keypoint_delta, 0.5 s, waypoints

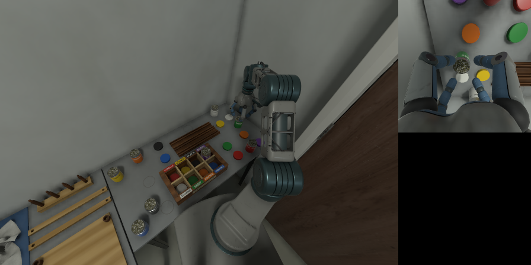R 250 642 675, 0 100 -1, -99 0 15, 62, tips 0 -40 157, 40 0 158, 0 40 158, -41 0 158. Base. Camera 756, 0 77 64, 100 0 0

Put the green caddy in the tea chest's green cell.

R503511506497499502506500501t500500500i501500500m500500500r500500500 B500500500
